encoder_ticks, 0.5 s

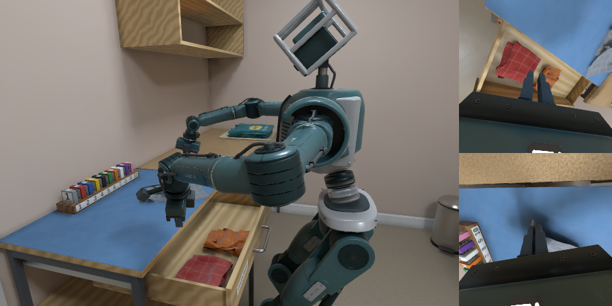R joints 88 32 -102 61 86 -65 -71, 648 -261 881, 27 -1 -96, -94 -20 -27, 2. L joints 89 83 -101 117 99 -58 -133, 400 304 903, 19 -39 -90, 27 -86 43, 10. Torso joints 378. Base. Camera 56 956 1303, 27 -92 -27, -96 -28 -2
3053,2418,889,2739,3031,1313,1246,2,3057,2994,903,3379,3173,1392,539,10,378,0,0,2048

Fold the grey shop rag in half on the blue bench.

3050,2414,892,2728,3025,1323,1240,0,3065,2910,916,3422,3069,1384,874,14,378,0,0,2048
